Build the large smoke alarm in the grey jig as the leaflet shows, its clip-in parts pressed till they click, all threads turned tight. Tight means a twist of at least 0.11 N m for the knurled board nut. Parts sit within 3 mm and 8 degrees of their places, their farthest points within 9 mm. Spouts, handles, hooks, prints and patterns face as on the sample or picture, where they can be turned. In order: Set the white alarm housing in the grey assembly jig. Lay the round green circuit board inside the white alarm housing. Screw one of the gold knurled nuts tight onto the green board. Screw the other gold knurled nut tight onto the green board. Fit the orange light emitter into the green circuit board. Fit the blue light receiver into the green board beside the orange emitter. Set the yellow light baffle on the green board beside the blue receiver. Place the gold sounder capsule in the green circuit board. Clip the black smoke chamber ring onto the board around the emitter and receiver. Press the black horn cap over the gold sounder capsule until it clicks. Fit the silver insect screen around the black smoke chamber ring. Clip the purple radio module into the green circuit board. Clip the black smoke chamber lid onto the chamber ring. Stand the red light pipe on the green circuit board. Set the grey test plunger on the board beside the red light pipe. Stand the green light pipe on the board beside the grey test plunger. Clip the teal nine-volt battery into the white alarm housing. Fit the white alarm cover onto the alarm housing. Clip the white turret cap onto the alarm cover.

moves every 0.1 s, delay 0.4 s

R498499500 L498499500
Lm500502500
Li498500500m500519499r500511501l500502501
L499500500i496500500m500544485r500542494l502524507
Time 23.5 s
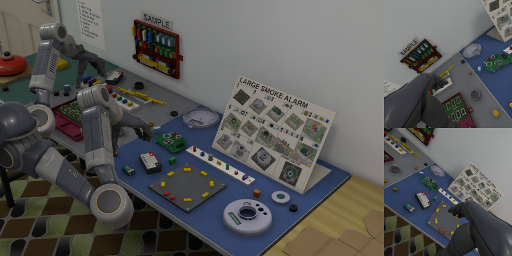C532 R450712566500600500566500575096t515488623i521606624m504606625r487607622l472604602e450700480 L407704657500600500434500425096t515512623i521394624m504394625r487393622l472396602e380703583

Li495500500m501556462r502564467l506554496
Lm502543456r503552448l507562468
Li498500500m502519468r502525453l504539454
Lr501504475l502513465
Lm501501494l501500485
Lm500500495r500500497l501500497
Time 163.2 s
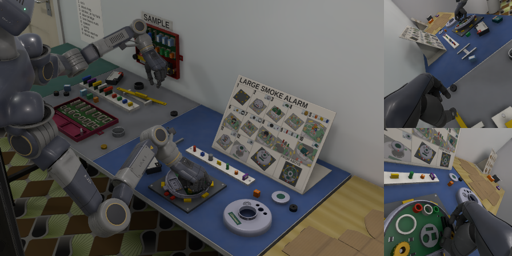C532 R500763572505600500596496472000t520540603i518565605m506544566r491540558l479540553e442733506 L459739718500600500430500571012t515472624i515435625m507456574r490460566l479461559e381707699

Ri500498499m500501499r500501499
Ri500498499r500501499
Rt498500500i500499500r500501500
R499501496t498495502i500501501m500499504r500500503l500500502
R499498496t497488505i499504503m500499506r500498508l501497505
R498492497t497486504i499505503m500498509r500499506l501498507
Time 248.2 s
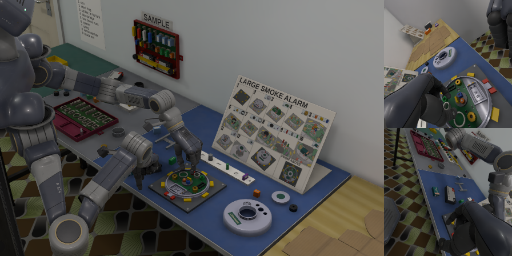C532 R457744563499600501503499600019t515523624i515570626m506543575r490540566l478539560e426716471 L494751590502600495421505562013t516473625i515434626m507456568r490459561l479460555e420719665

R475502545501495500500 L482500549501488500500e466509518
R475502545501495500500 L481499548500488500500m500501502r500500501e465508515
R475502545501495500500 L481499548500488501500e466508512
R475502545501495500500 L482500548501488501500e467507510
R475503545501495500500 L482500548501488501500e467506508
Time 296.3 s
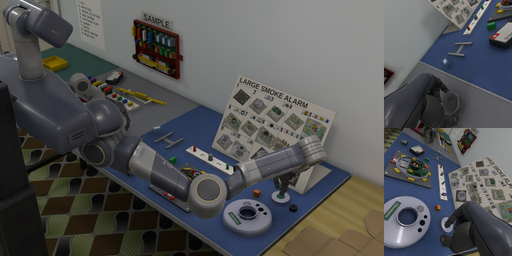C532 R564740547500600500471500596007t515531625i516562625m506544574r490540566l479539560e507701490 L425761666502600500404502473028t515483624i516422625m506457571r490460563l479460557e331734631

L499499500t500494500m500499499r499499499l500500499
L499493500
L500485498
L506477491500501500500
L513474483500502500500
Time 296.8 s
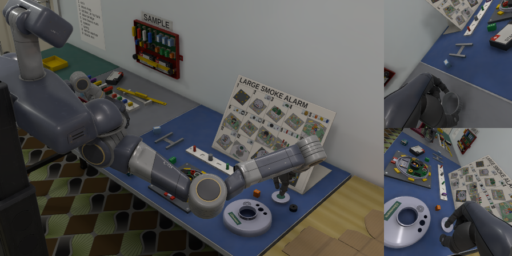C532 R564740547500600500471500596007t515531625i516562625m506544574r490540566l479539560e507701490 L425759666502600500404502473029t515483624i515422625m506457567r490459560l478459554e331733632

L522479473500503500500
L528487465500504500500e523494519
L531494460500505501500e527496518
L532498459500505500500e531498515
L532500459500505500500
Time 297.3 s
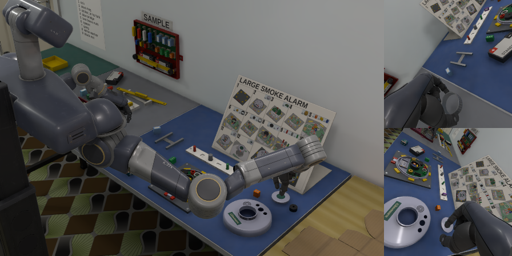C532 R564740547500600500471500596007t515531625i516562625m506544574r490540566l479539560e507701490 L429749661502600501403502474029t515483625i515423625m506456566r490459559l478459554e333730637

L532500460500505500500
L532499460500505499500
L532499460500505499500t499494499e541497508
L531500460500505500500e543494506
L531500460500505500500e545494502
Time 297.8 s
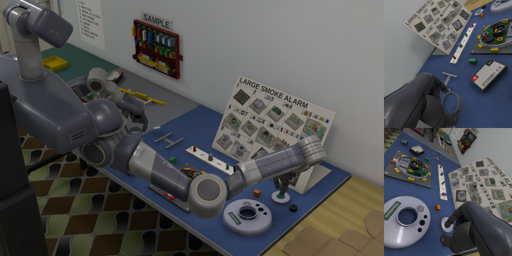C532 R564740547500600500471500596007t515531625i516562625m506544574r490540566l479539560e507701490 L447747639501600500401501483029t515483625i515423625m506456566r490459559l478459554e348729646

L531499460500504499500e545494498
L531499460500504499500e545493495
L531499460500505500500e545492492
L531499460499505500500e544491489
L532499460499505499500e543491485
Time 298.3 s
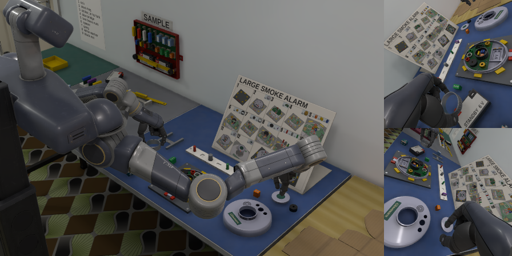C532 R564740547500600500471500596007t515531625i516562625m506544574r490540566l479539560e507701490 L465747617501600501400501493029t514483625i515422625m506456566r490459559l478459554e372727650

L531500461500505499500e540491483
L529503463500505499500e536492481
L525507467500504499500e529494481
L516510478
L507511490500501499500
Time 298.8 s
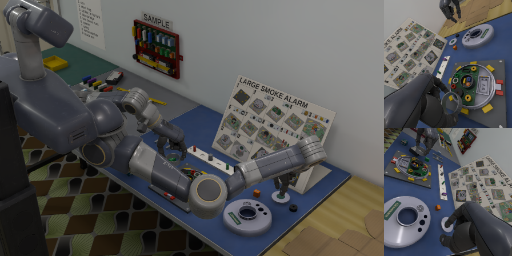C532 R564740547500600500471500596007t515531625i516562625m506544574r490540566l479539560e507701490 L483747595500600500400500502029t514483625i515422625m506456566r490459559l478459554e397722645

L501507497
hold
hold
hold
L500502500499500501500
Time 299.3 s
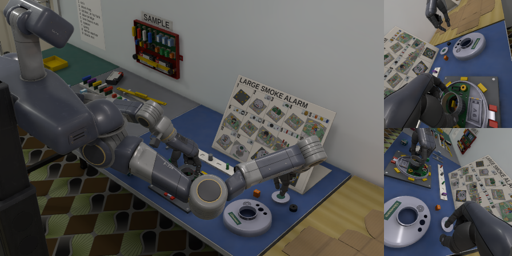C532 R564740547500600500471500596007t515531625i516562625m506544574r490540566l479539560e507701490 L493752583501600500400501507029t514483625i515422625m506456566r490459559l478459554e410720636

L500506500
L499507500
L498507500
L499507500
L499508500t501494499
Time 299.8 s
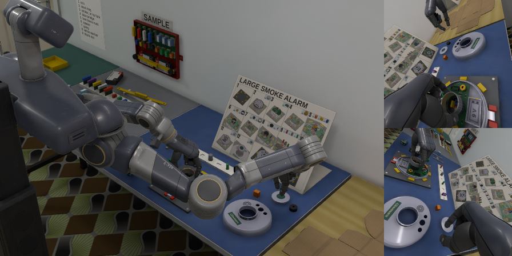C532 R564740547500600500471500596007t515531625i516562625m506544574r490540566l479539560e507701490 L494753583500600499400500507029t514483625i515422625m506456566r490459559l478459554e410720636

L499507500
L498505500
L498502500
hold
L499500500
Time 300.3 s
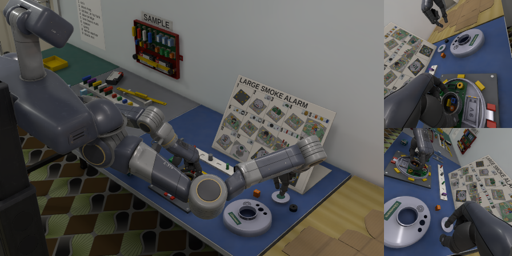C532 R564740547500600500471500596007t515531625i516562625m506544574r490540566l479539560e507701490 L494757583500600499400500507029t514483624i515423625m506456566r490459559l478459554e409722635

hold
R498499501 Lt501495500i501504500
R496500505500498500500 Lt500498500i500501500
R493501511500496500500 Lt500501500i500499500
R489503521501493500500 Lt500502500i500498500
R485505531501490500500 Lt500503500i500497500
R481506538501488500500 Lt500503500i500497500
R480506541501487500500e508501525 Lt500503500i500499500m500500502r500500501l500500501
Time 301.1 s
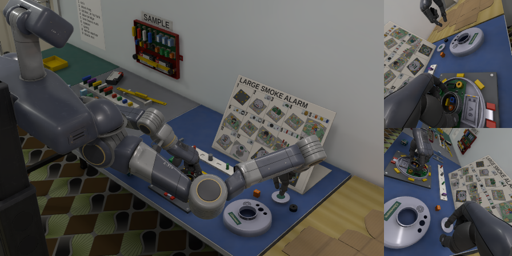C532 R564740548500600500470500595007t515531625i516562625m506544574r490540566l479539560e508701490 L494758583500600499400500507029t514483624i515422625m506456566r490459559l478459554e408723635

R479507542501486500500e508500528 Li500499500m500501505r500501503l501501503
R479507542501486501500e507499531 Lm500500505r501502503l501501504
R479508542501486501500 Lt501501500m500501505r501502503l501501504
R480508541501486500500 L499498500m500500504r500500502
R481511537501488500500 L499491500r500500502
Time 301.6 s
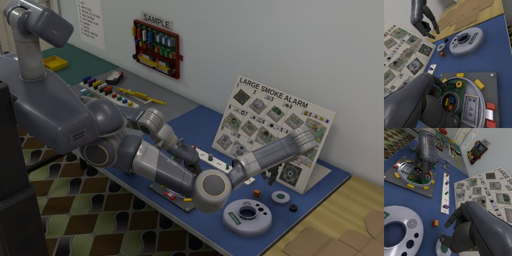C532 R556744565499600502453498588007t515531625i516562625m506544574r490540566l479539560e510703500 L494759583500600499400500507035t514487624i515419625m506456566r490459559l478459554e408723635

R484513531501490500500 L497484501l500500501
R489513519500494500500 L488480508500499500500r500500502
R494511508500497500500 L479480518500498500500t500502500i500498500e486496516
R497506502 L469486527500498500500r500499501e474501521
L462493533500497500500r500499501e463508520
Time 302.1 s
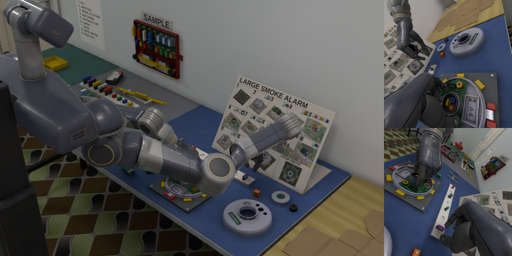C532 R546749587497600503432496573007t515531625i516562625m506544574r490540566l479539560e513704517 L494757583500600499400500507036t515488624i515418625m506456574r490460564l479461559e408722635

L458497535500496501500e456512517
L458499535500496501500e453511514
L459500535500497500500e451510511
R499499500 L459500535500497500500e449510507
L459500536500496501500e448508503
